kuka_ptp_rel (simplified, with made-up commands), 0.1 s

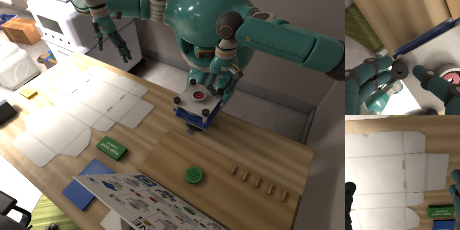R joints 116 77 -44 114 112 -115 -19, 439 -220 957, 0 0 -100, 0 100 0, 126, tips 0 -75 146, 12 74 147, -12 74 147. L joints 116 85 -52 136 115 -100 -132, 362 205 891, 0 0 -100, 83 -55 0, 28, tips 0 23 145, 12 -22 147, -12 -24 147. Torso joints 294. Base. Camera 882 392 1406, -51 -40 -77, -55 83 -7

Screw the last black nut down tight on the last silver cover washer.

R: PTP_REL {A1 -0.04, A2 0.02, A3 0.00, A4 -0.01, A5 -0.02, A6 0.02, A7 -0.05}
L: PTP_REL {A1 0.59, A2 -0.16, A3 -0.81, A4 -0.15, A5 0.15, A6 -0.13, A7 12.01}
L: GRIP(30.7)
